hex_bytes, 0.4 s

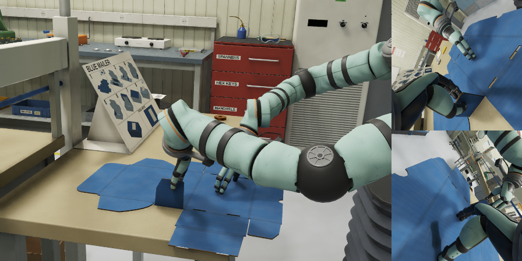R 105 442 994, -19 98 9, -50 -2 -86, 78, tips 10 -7 104, 16 85 105, 3 83 105. L -30 394 878, -24 97 6, -22 1 -98, 15, tips 13 -26 103, 17 -52 104, 4 -56 105. Base. Camera 1255, 1 29 96, 100 -4 0

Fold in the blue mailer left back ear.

80080080080080080036C8008008008007F38068008008007FF8078067F0802803DE57FC81682280081480F80083680F800800800
